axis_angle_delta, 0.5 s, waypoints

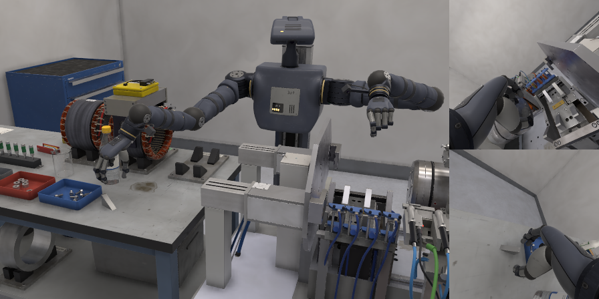R 774 -414 96, 2 -5 -100, 86 -51 5, 53, tips 15 13 125, 23 81 126, 6 83 125, -10 41 66, -22 38 59. L 545 368 249, 38 12 -92, -92 2 -39, 13, tips 18 -27 106, 17 -67 108, 6 -43 74, -10 -40 66, -22 -40 59. Camera 1824 358 668, -88 -32 -36, -34 94 0

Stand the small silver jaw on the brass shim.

right position: 1.4 -0.2 -0.7; rotation: -0.94 -0.02 0.35 11.6; gripper: 4.3; thumb: 0.0 0.3 -0.1; index: 0.0 -0.6 0.0; middle: 0.0 -0.7 0.0; ring: 0.0 0.0 -0.1; little: 0.0 0.0 0.0
left position: 0.0 0.0 0.0; gripper: 1.3; thumb: 0.0 0.0 0.0; index: 0.0 0.0 0.0; middle: 0.0 0.0 0.0; ring: 0.0 0.0 -0.1; little: 0.0 0.0 0.0
